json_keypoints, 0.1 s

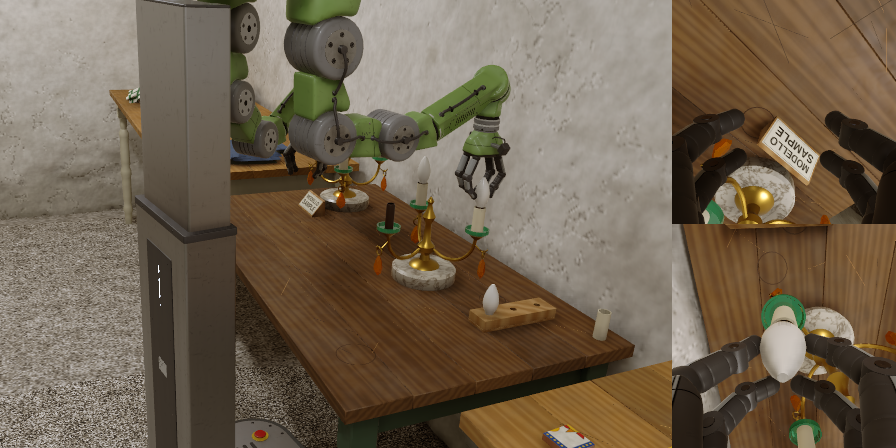R 553 -188 253, 0 0 -100, -98 18 0, 29, tips 18 -23 146, 18 22 146, -18 13 143, -18 -12 143. L 440 408 160, 0 0 -100, -55 83 0, 63, tips 19 40 147, 18 -39 146, -18 -40 147, -18 40 146. Base. Camera -631 -1264 722, 55 76 -34, 82 -57 5
{"right": {"points": [553.3, -188.2, 373.5, 577.1, -192.8, 253.4, 528.7, -183.8, 253.5], "thumb": [18.2, -22.9, 146.1], "index": [18.4, 22.3, 146.2], "middle": [-18.4, 12.7, 143.4], "ring": [-18.4, -11.7, 143.2]}, "left": {"points": [440.6, 407.9, 279.9, 417.2, 442.2, 159.9, 463.4, 372.8, 160.0], "thumb": [18.8, 39.9, 146.5], "index": [18.4, -39.5, 146.4], "middle": [-18.4, -39.7, 146.6], "ring": [-18.4, 39.8, 146.4]}, "base": [0.0, 0.0, 0.000]}

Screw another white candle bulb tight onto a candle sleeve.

{"right": {"points": [559.7, -191.5, 373.5, 573.5, -201.1, 253.5, 544.8, -181.7, 253.6], "thumb": [18.3, -16.1, 144.2], "index": [18.4, 11.5, 143.0], "middle": [-18.4, 12.4, 143.1], "ring": [-18.4, -11.3, 142.8]}, "left": {"points": [440.6, 407.5, 279.7, 417.1, 442.0, 159.6, 463.4, 372.3, 159.7], "thumb": [18.8, 39.3, 146.5], "index": [18.4, -39.7, 146.5], "middle": [-18.4, -40.0, 146.6], "ring": [-18.4, 39.3, 146.5]}}
